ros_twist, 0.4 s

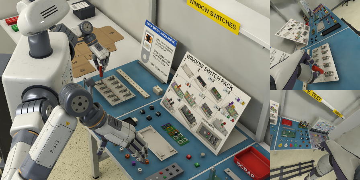R 350 -395 545, 0 0 -100, 100 0 0, 96, tips 15 -12 123, 21 106 124, 4 106 125, -13 107 122, -28 104 102. L 166 580 107, 4 -3 -100, -81 58 -5, 5, tips 16 -32 124, 16 -59 125, 7 -45 63, -11 -43 56, -22 -42 51. Base. Camera 423 -1174 1392, -4 78 -63, 100 5 0

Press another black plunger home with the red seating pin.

right_twist: {linear: {x: 0.000, y: 0.000, z: 0.000}, angular: {x: 0.00, y: 0.00, z: 0.00}}
right_gripper: {position: 0.096}
right_thumb: {thumb_x: 0.000, thumb_y: 0.000, thumb_z: 0.000}
right_index: {index_x: 0.000, index_y: 0.000, index_z: 0.000}
right_middle: {middle_x: 0.000, middle_y: 0.000, middle_z: 0.000}
right_ring: {ring_x: 0.000, ring_y: 0.000, ring_z: 0.000}
right_little: {little_x: 0.000, little_y: 0.000, little_z: 0.000}
left_twist: {linear: {x: -0.001, y: 0.001, z: -0.024}, angular: {x: 0.00, y: 0.00, z: 0.00}}
left_gripper: {position: 0.000}
left_thumb: {thumb_x: 0.000, thumb_y: 0.000, thumb_z: 0.000}
left_index: {index_x: 0.000, index_y: 0.000, index_z: 0.000}
left_middle: {middle_x: 0.000, middle_y: 0.000, middle_z: 0.000}
left_ring: {ring_x: 0.000, ring_y: 0.000, ring_z: 0.000}
left_little: {little_x: 0.000, little_y: 0.000, little_z: 0.000}
cmd_vel: {linear: {x: 0.000, y: 0.000}, angular: {z: 0.000}}
